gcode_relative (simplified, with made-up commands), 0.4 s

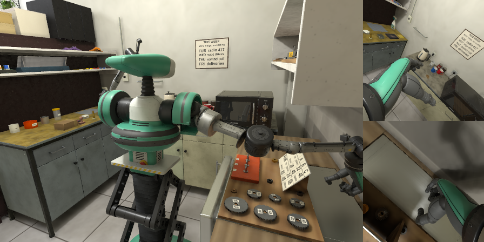R 101 -795 907, 12 57 -81, 25 -81 -53, 31, tips 16 15 108, 16 79 108, 6 43 74, -10 40 66, -21 39 60. L 469 210 1399, 73 -55 -41, -59 -81 4, 96, tips 15 12 123, 21 -106 124, 4 -106 125, -13 -107 122, -28 -104 102. Base. Camera -761 -505 1409, 88 38 -28, 38 -92 -3

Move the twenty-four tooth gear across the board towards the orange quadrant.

T1 G91 G1 X19.7 Y3.2 Z0.6 A-4.2 B-2.6 C10.9 S34.9
T1 M100 (thumb) -0.7 -2.9 3.1
T1 M100 (index) -1.0 2.9 4.0
